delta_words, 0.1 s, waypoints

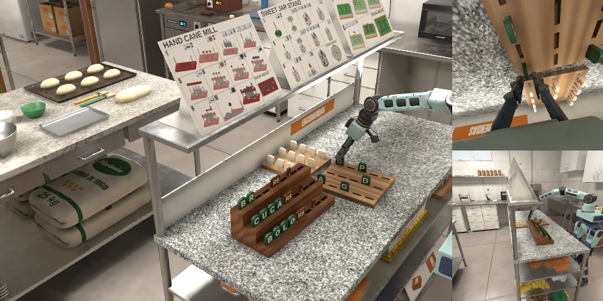R 447 972 1733, -34 90 26, -60 0 -80, 25. Base. Camera 1046, -2 48 88, 100 4 0

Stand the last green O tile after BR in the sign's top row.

R down 14 tipaway 0 B500500500
